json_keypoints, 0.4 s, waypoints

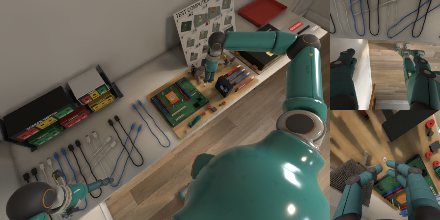R 483 -316 79, -3 3 -100, -82 57 4, 8, tips 0 -14 144, 12 11 146, -12 11 146. L 303 384 218, 0 0 -100, 0 -100 0, 126, tips 0 75 145, 12 -74 147, -12 -74 147. Base. Camera 165 144 795, 38 -21 -90, -58 -81 -5
{"right": {"points": [487.6, -319.5, 199.4, 495.0, -324.2, 78.9, 471.9, -308.3, 80.1], "thumb": [0.0, -14.3, 144.0], "index": [11.5, 10.9, 145.6], "middle": [-11.5, 10.9, 145.6]}, "left": {"points": [303.1, 384.4, 337.9, 303.0, 311.4, 217.9, 303.0, 457.5, 217.9], "thumb": [0.0, 75.1, 145.5], "index": [11.5, -74.1, 146.5], "middle": [-11.5, -74.1, 146.5]}, "base": [0.0, 0.0, 0.000]}

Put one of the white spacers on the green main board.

{"right": {"points": [487.7, -319.5, 199.4, 496.9, -325.5, 78.8, 470.1, -307.1, 80.2], "thumb": [0.0, -15.0, 145.2], "index": [11.5, 14.7, 146.7], "middle": [-11.5, 14.7, 146.7]}, "left": {"points": [303.1, 384.4, 337.8, 303.1, 311.3, 217.8, 303.1, 457.4, 217.7]}, "base": [0.0, -0.2, 0.000]}
